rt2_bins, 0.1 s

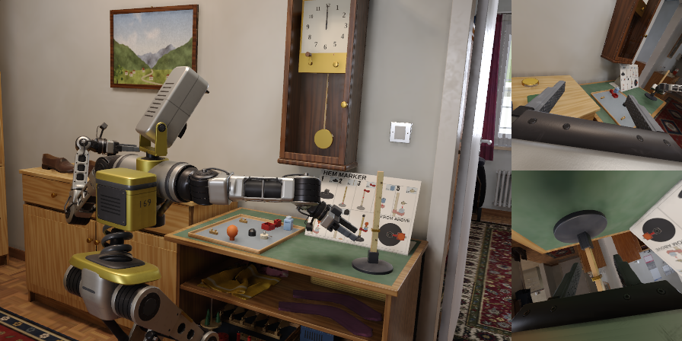R 495 -521 111, 39 -77 -51, 92 38 12, 60. L 325 417 327, 83 -56 -7, -56 -83 4, 110. Base. Camera -973 -1100 570, 81 56 -16, 57 -82 4

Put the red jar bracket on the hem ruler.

0 131 139 127 138 123 119 116 128 128 128 128 128 128 0 128 128 128
